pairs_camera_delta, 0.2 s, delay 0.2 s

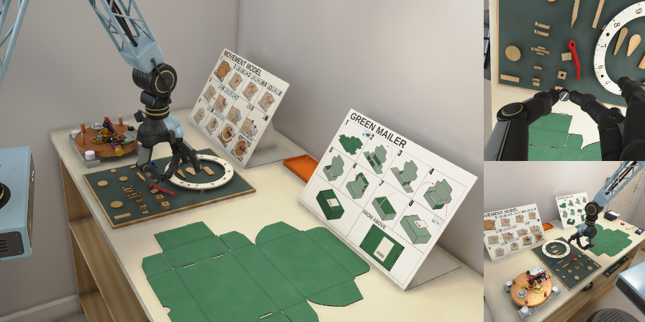R -213 33 1394, -1 85 52, 76 -33 56, 14, tips 0 -20 176, 30 95 176, 0 17 178, -30 95 176. Base. Camera 804, 5 -88 -47

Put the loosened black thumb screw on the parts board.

position x=+9 y=+42 z=-4 rotation rx=-0.7 ry=+4.9 rz=+2.4 grip=-14 thumb thumb_x=+0 thumb_y=+11 thumb_z=-4 index index_x=+0 index_y=+0 index_z=+0 middle middle_x=+0 middle_y=-18 middle_z=-7 ring ring_x=+0 ring_y=+1 ring_z=+0 | base forward=+0 left=+0 turn_left=+0.0
